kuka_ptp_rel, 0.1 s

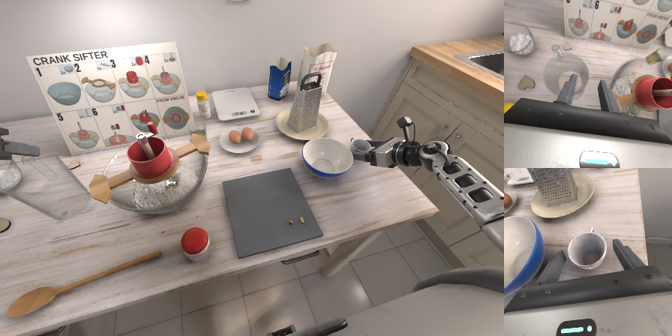R joints -1 48 6 71 -85 41 -61, 495 -498 30, 79 24 -56, 29 -96 0, 88. L joints 41 68 -34 113 -121 71 30, 510 340 228, 62 -6 -78, -9 -100 0, 40. Torso joints 470. Base. Head -16 50. Camera 114 -21 519, 62 -17 -76, -27 -96 0

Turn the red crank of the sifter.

R: PTP_REL {A1 -1.39, A2 1.02, A3 0.77, A4 1.71, A5 0.06, A6 -0.04, A7 1.43}
L: PTP_REL {A1 2.90, A2 -3.18, A3 -1.25, A4 -0.82, A5 -0.15, A6 4.50, A7 0.57}
